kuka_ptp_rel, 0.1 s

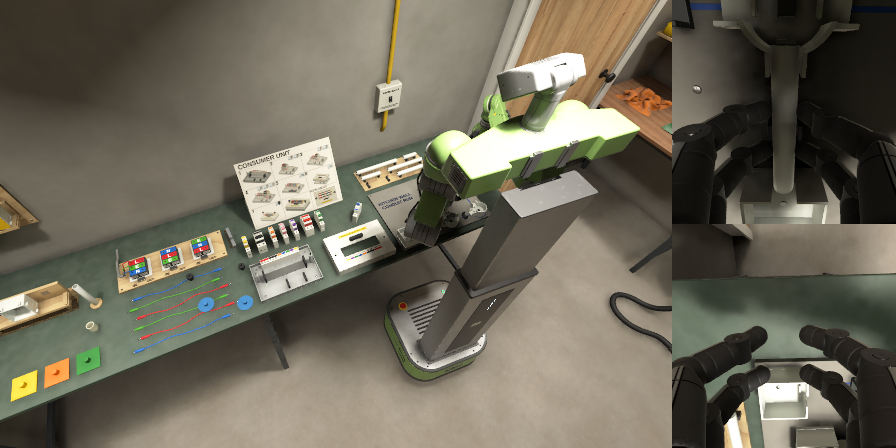R joints 15 -25 96 33 132 132 -68, 472 -304 980, 0 0 -100, -100 -7 0, 24, tips 18 -20 146, 18 20 146, -18 21 147, -18 -20 147. L joints -47 -32 61 78 50 -135 11, 303 -41 887, 0 1 -100, -6 100 1, 18, tips 19 17 147, 18 -17 147, -18 -17 147, -18 17 147. Torso joints 775. Base. Camera -531 752 2161, 56 -20 -80, -34 -94 -1

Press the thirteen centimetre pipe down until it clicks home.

R: GRIP(24.5)
L: GRIP(1.6)
L: SET_thumb({thumb_x 0.0, thumb_y -2.4, thumb_z -1.3})
L: SET_index({index_x 0.0, index_y 3.0, index_z -1.8})
L: SET_middle({middle_x 0.0, middle_y 3.6, middle_z -1.8})
L: SET_ring({ring_x 0.0, ring_y -3.9, ring_z -1.8})
